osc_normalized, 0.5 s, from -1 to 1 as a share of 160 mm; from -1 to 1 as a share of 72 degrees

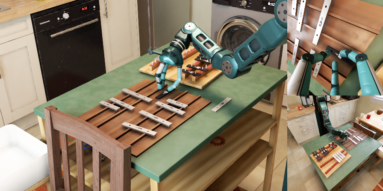R 518 212 47, -11 37 -92, 26 -89 -38, 30, tips 0 -23 153, 20 12 153, -20 12 153. Base. Camera -758 879 802, 80 -36 -48, -43 -90 -5

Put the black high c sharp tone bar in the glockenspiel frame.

[-0.006, 0.001, -0.076, -0.006, -0.002, -0.005, 0.59, 0.000, 0.000, 0.000, 0.000, 0.000, 0.000, 0.000, 0.000, 0.000, 0.000, 0.000, 0.000]
